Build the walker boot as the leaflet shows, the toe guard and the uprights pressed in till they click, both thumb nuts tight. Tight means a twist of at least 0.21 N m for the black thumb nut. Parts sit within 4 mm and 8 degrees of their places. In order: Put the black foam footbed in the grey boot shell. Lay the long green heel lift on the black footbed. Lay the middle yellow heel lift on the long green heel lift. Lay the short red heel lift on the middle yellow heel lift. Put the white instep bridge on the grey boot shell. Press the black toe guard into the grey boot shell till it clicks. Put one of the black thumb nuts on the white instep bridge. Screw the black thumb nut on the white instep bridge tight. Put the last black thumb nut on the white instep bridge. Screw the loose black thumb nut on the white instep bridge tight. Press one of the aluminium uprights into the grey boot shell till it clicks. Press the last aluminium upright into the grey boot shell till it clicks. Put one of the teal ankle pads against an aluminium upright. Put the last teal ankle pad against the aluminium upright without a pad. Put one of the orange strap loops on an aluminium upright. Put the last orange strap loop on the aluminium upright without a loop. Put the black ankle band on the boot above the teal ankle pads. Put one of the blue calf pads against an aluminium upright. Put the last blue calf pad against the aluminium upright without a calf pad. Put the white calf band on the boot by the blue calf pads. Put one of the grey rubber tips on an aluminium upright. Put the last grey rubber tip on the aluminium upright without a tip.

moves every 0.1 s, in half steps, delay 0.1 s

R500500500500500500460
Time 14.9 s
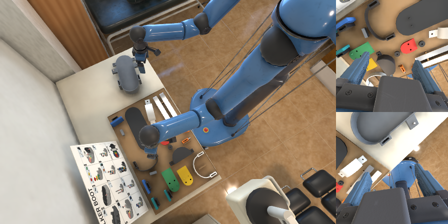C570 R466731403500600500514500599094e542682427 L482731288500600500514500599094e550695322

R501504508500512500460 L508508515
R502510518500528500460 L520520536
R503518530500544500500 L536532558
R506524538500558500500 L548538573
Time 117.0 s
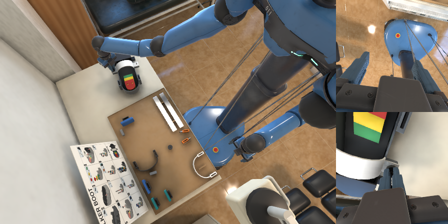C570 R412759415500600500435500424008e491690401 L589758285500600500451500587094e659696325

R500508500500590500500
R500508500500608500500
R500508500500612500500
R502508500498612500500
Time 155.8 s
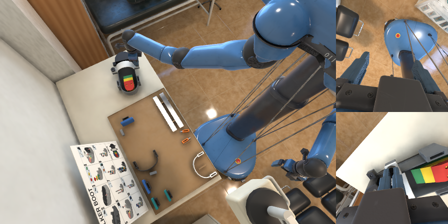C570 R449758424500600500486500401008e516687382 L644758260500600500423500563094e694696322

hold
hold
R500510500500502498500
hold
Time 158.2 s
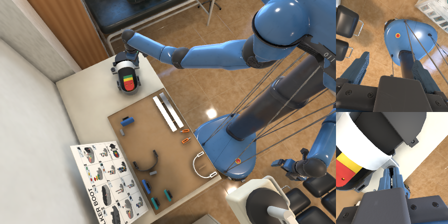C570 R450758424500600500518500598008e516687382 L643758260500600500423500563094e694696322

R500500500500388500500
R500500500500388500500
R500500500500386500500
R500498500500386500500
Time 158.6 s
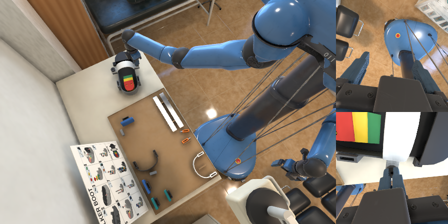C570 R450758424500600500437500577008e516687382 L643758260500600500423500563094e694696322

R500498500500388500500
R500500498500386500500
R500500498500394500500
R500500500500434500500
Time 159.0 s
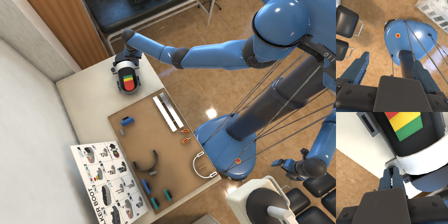C570 R449758424500600500400500502008e516687382 L643758260500600500423500563094e694696322

hold
hold
hold
R502504500
R502510500500508500500
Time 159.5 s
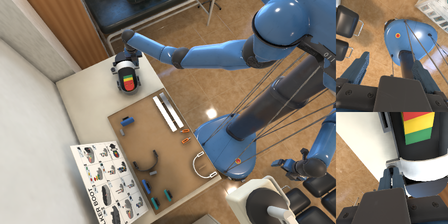C570 R449758424500600500401500483008e516687382 L643758260500600500423500563094e694696322

R500510500500548500500
R500510500500592500500
R500510500500612500500
R500510500500614500500
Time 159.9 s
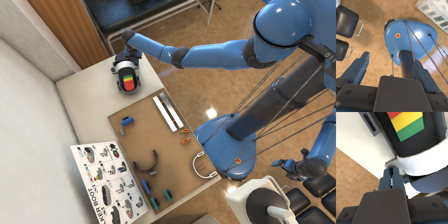C570 R450758424500600500402500519008e516686382 L644758260500600500423500563094e694696322

R502510500500614500500
R502510500500616500500
R500510500500616500500
R500510500498614500500
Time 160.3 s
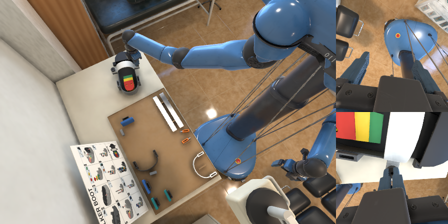C570 R450758424500600500451499587008e516687382 L644758260500600500423500563094e694696322

R500510500498614500500
R500510500500616498500
R500510500500616498500
R500510500500616500500
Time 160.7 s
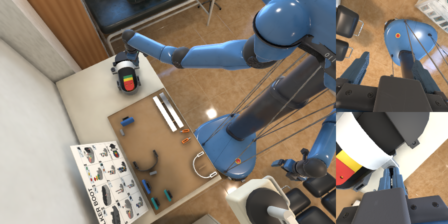C570 R450758424500600500535500594008e516686382 L644758260500600500423500563094e694696322

R500510500500616500500
R500510500500614500500
R500510500500614500500
R500510500500616500500
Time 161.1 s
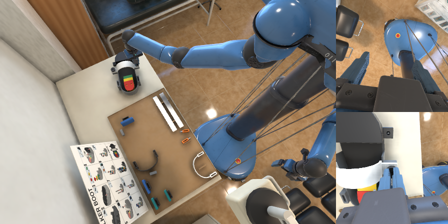C570 R450758424500600500594500534008e516686382 L644758260500600500423500563094e694696322

R500510500500616500500
R500510500500614500500
R500510500500614500500
R500510500500616500500
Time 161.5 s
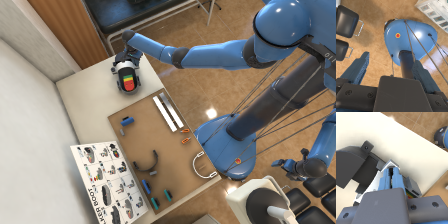C570 R450759424500600500587500450008e516687382 L644758260500600500423500563094e694696322

R500510500500616500500
R500510500500614500500
R500510500500614500500
R500510500500608500500
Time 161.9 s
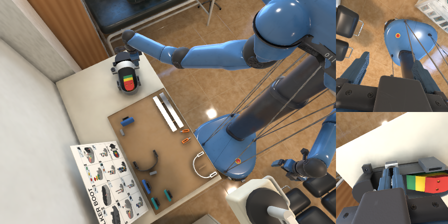C570 R450759424500600500517500402008e516687382 L644758260500600500423500563094e694696322

R500510500500568500500
R500510500500524500500
hold
hold
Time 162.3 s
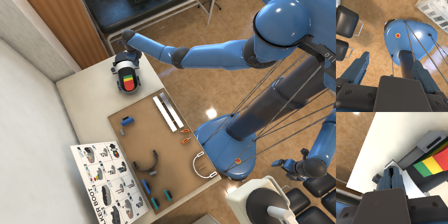C570 R449759424500600500467500406008e516687382 L644758260500600500423500563094e694696322

R500504500
R500498500500492500500
R500496500500452500500
R502496500500410500500
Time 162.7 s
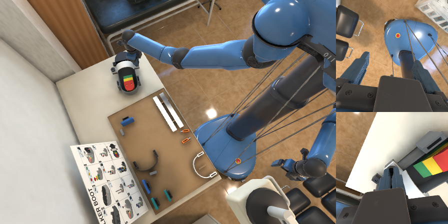C570 R449758424500600500474500403008e516687382 L643758260500600500423500563094e694696322

R502498500500390500500
R500500500500386500500
R500500500500388500500
R500500500500386500500
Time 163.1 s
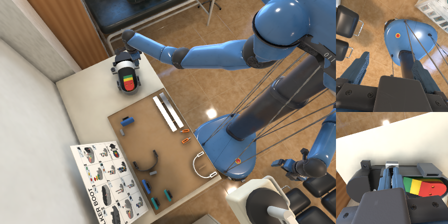C570 R450758424500600500553500415008e516687382 L643758260500600500423500563094e694696322

R500500500500386500500
R500498500500388500500
R500498500500386500500
R500500500500386500500
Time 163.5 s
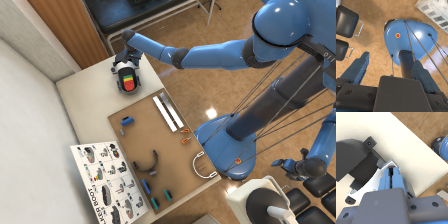C570 R450758424500600500599500486008e516687382 L643758260500600500423500563094e694696322

R500500500500388500500
R500500500500386500500
R500500500500386500500
R500500500500388500500
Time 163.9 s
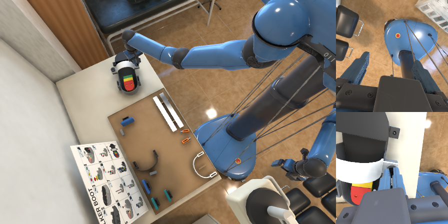C570 R449758424500600500574500567008e516687382 L643758260500600500423500563094e694696322

R502500500500386500500
R502498500500386500500
R500498500500386500500
R500500500500386500500
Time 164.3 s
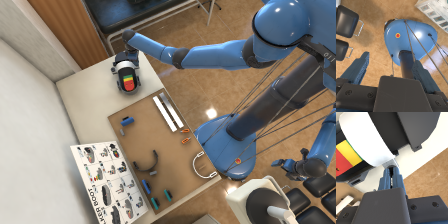C570 R450758424500600500496500600008e517687382 L643758260500600500423500563094e694696322

R500500500500388500500
R500500500500388500500
R500500500502386500500
R500500500502386500500
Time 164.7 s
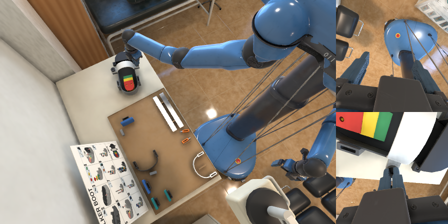C570 R450758424500600500422500562008e516687382 L643758260500600500423500563094e694696322

R500498500500386500500
R500498500500394500500
R500500500500436500500
R500500498500478500500
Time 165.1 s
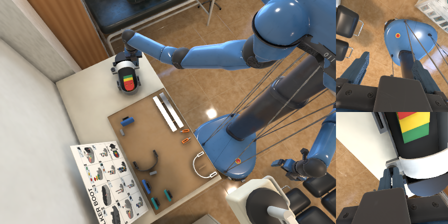C570 R450758424500600500401500487008e516687382 L643758260500600500423500563094e694696322

hold
R500500500
hold
hold
R500506500
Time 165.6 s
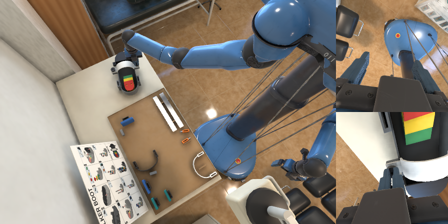C570 R450758424500600500401500483008e516687382 L643758260500600500423500563094e694696322

R500510500500508500500
R502510500500548500500
R500510500500592500500
R500510500500612500500
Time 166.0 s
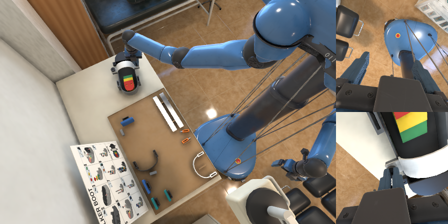C570 R450759424500600500400500508008e516687382 L644758260500600500423500563094e694696322

R502510500500614500500
R502510500500614500500
R500510500500616500500
R500510500500616500500
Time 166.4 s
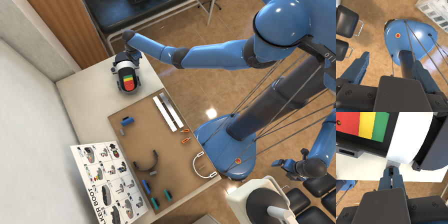C570 R450759424500600500442500581008e516687382 L644758260500600500423500563094e694696322

R500510500500614500500
R500510500498614500500
R500510500498616500500
R500510500500616500500
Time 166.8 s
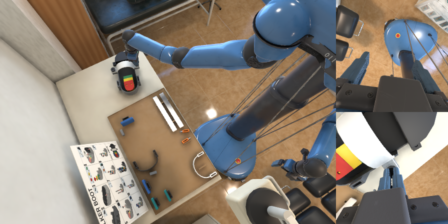C570 R450759424500600500525500597008e516687382 L644758260500600500423500563094e694696322

R500510500500614500500
R500510498500614500500
R500510500500616500500
R500510500500616500500
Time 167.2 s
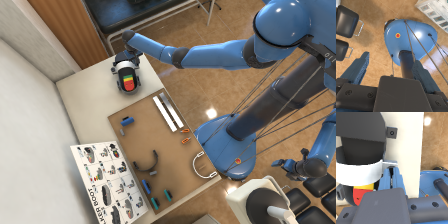C570 R450759424500600500590500544008e516687382 L644758260500600500423500563094e694696322

R500510500500614500500
R500510500500614500500
R500510500500614500500
R500510500500616500500
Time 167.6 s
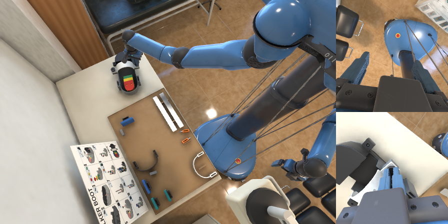C570 R450759424500600500595500470008e516687382 L644758260500600500423500563094e694696322

R500510500500616500500
R500510500500614500500
R500510500500614500500
R500510500500616500500
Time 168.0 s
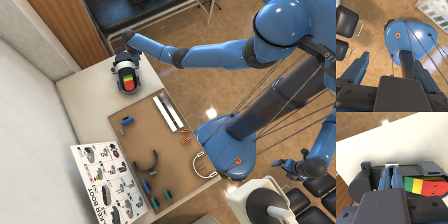C570 R450759424500600500528500404008e516687382 L644758260500600500423500563094e694696322

R500510500500608500500
R500510500500566500500
R500510500500524500500
hold
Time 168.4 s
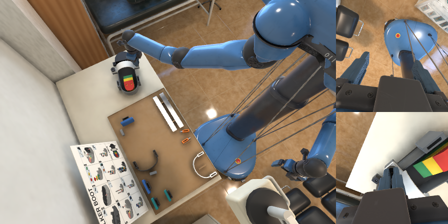C570 R450759424500600500467500406008e516687382 L644758260500600500423500563094e694696322

hold
R500504500
R500498500500492500500
R500496500500452500500
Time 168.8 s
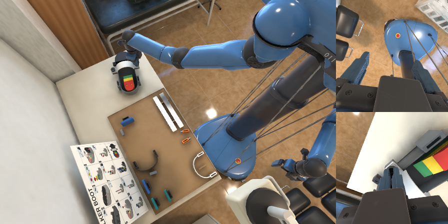C570 R450759424500600500466500406008e516687382 L644758260500600500423500563094e694696322

R502496500500408500500
R502498500500390500500
R500500500500386500500
R500500500500386500500
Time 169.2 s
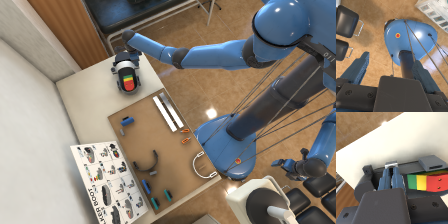C570 R450758424500600500534500406008e516687382 L643758260500600500423500563094e694696322

R500500500500386500500
R500500500500388500500
R500498500500388500500
R500498500500386500500
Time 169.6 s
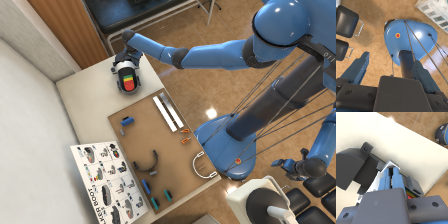C570 R450758424500600500594500465008e516687382 L643758260500600500423500563094e694696322

R500500500500386500500
R500500500500386500500
R500500500500386500500
R500500500500388500500
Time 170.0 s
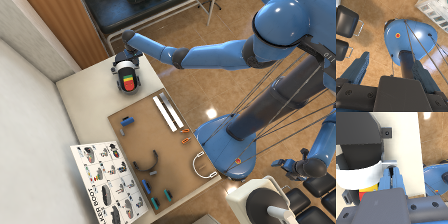C570 R450758424500600500587500550008e516687382 L643758260500600500423500563094e694696322

R500500500500388500500
R502498500500386500500
R502498500500386500500
R500500500500386500500
